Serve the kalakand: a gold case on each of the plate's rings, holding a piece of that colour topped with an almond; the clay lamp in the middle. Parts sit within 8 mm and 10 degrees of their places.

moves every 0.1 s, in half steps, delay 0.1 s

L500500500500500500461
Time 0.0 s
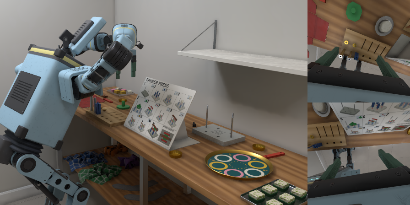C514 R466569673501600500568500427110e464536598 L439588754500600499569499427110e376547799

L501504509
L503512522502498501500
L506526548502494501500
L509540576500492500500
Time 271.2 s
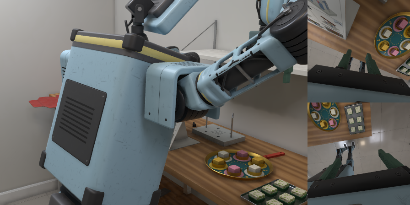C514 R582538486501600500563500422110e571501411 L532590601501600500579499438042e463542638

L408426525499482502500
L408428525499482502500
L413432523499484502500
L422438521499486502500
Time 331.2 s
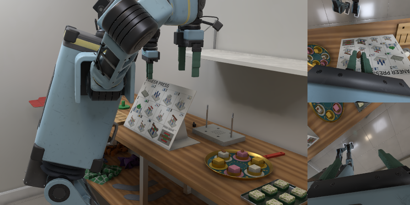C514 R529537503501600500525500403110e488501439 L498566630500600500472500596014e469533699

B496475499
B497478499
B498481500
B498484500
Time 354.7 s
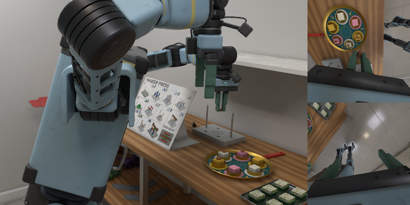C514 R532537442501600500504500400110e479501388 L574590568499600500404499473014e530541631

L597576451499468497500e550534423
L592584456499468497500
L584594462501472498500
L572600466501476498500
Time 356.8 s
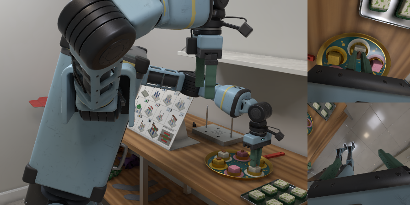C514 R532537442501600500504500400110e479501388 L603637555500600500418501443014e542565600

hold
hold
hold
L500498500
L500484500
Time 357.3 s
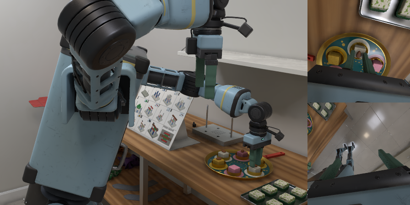C514 R532537442501600500504500400110e479501388 L603637555501600500418501443024e542565600

L497466501499500502500
L487436506499504502500
L473414512500510500500e496450547
L453402521500518500500e486442565
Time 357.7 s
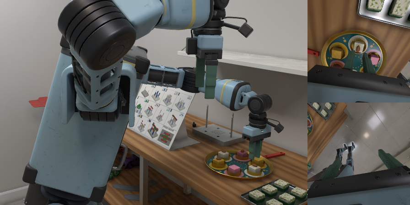C514 R532537442501600500504500400110e479501388 L600624556500600500416500446024e542558606

L434408529500524500500e476450576
L421416536500528500500e468456580
L414424540499532502500
L409430540499534502500
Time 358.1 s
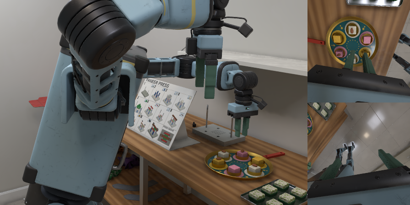C514 R532537442501600500504500400110e479501388 L584605563501600500406501465024e535548623

L405432541502534501500
L405434541502534501500
L405436541499536502500e446470563
L404436543501536503500e443468560
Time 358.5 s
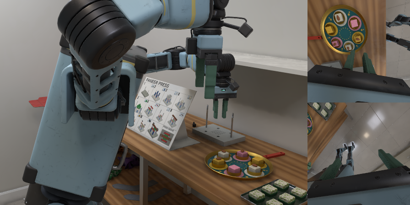C514 R532538442501600500504500400110e479501388 L563590572501600500400501490024e524542639

L404436543501534503500
L405436541501536503500
L407436542501536503500
L412440539501532503500
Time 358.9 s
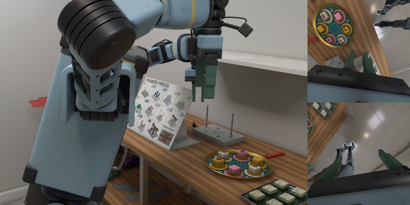C514 R532537442501600500504500400110e479501388 L542575581501600500401501517024e510536650

L419446535499530502500
L441462525499522502500
L464476516501514503500
L483488507
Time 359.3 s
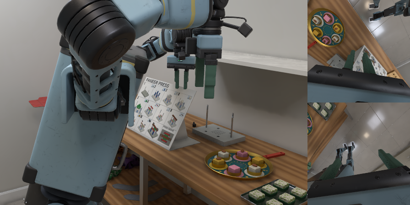C514 R532537442501600500504500400110e479501388 L529566587501600500406501533024e501534655

hold
hold
hold
B500501500
B499502500
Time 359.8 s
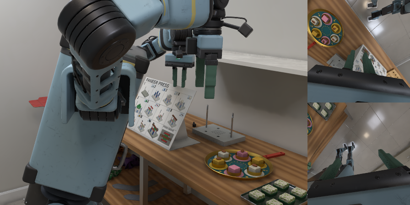C514 R532537442501600500504500400110e479501389 L528566587500600500406500534024e501534655

B498505499
B497507499
B497510499
B496513499
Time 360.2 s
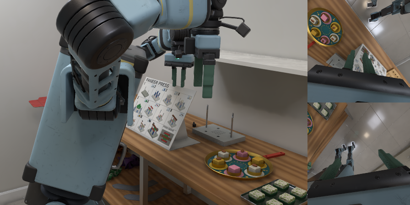C514 R530537446501600500504500400110e477501391 L527566590500600500406500534024e500534658

B495515498
B494517498
B493519498
B492521498
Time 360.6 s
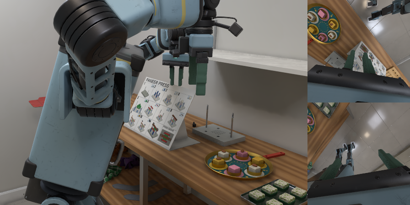C514 R527537452501600500503500400110e474501399 L525566597500600500406500535024e498534665

B492523497
B492525497
B491527497
B490529497
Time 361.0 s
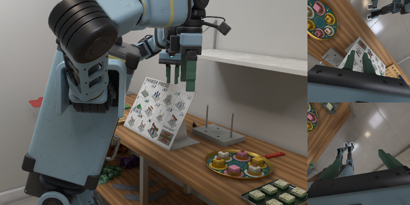C514 R522538462501600500503500400110e468501409 L521566607500600500407500535024e495534676

B489530497
B488532497
B488534496
B488535496
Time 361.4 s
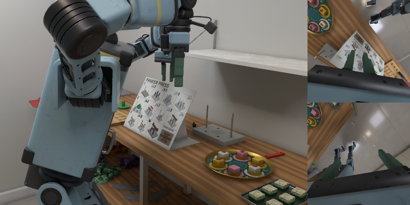C514 R516537475501600500501500400110e461501423 L516566620500600500407500536024e491534689

B488535496
B487537496
B487538496
B487539496
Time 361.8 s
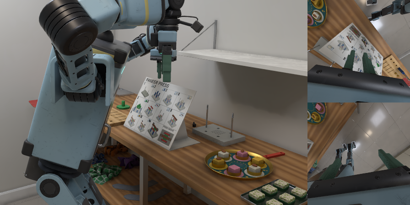C514 R509538490501600500500500400110e454501439 L511566635500600500407500538024e487534705

B487539496
B486539495
B486539495
B486540496
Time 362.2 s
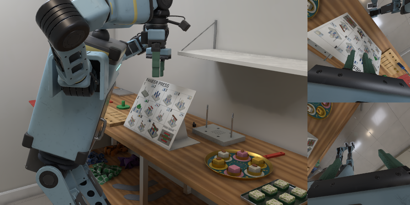C514 R502538507501600500499500400110e446501456 L506566652500600500408500539024e482534721

B486539496
B486539496
B487539495
B487539495
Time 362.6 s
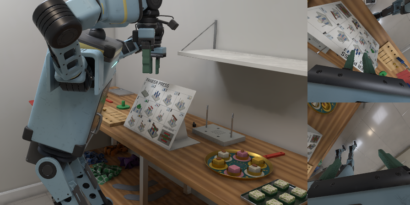C514 R494537526501600500497500400110e438501473 L501566670500600500409500540024e478534738

B487537496
B487536497
B487536496
B488534496
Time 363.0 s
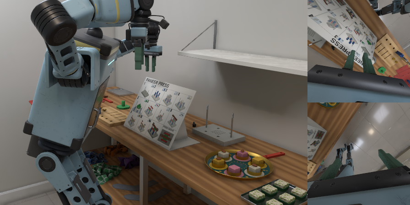C514 R488537539501600500496500400110e431501490 L497566684500600500409500541024e475534754

B489533496
B489532497
B489531497
B490529497
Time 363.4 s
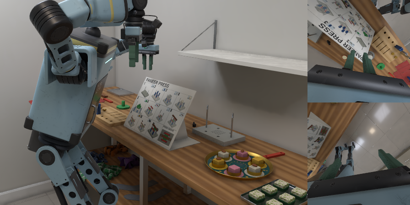C514 R482537555501600500495500400110e425501504 L492566699500600500409500542024e472534768

B491526497
B491524497
B492523497
B493521497
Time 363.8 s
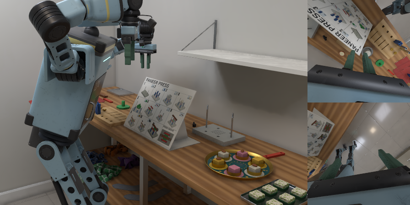C514 R479537563501600500494500400110e421501515 L490566708500600500410500543024e469534778

B494518498
B494516499
B495514499
B496512498
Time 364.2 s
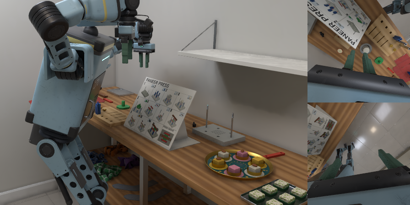C514 R476537571501600500494500400110e418501523 L488566715500600500410500544024e468534786

B497509499
B498507499
B498504500
L501500498
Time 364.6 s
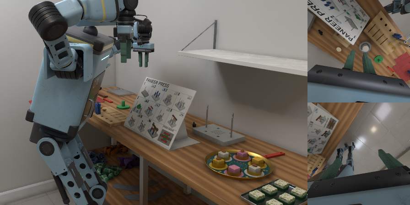C514 R475537574501600499494500400110e417501526 L488566718500600500410500544024e467534789

hold
hold
hold
hold
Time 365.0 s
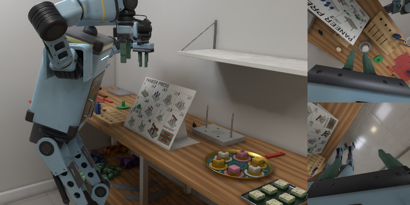C514 R475537574501600500494500400110e417501526 L487566718500600500410500544024e467534789

hold
hold
hold
L510512507500504500500
L522526516500510500500
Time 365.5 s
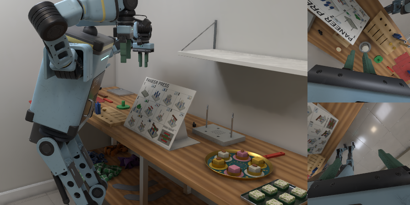C514 R475537574501600500494500400110e417501526 L488567718500600500411500545024e467535789

L540548525500520500500
L557568533500528500500
L567584534500534500500
L572590529500536500500
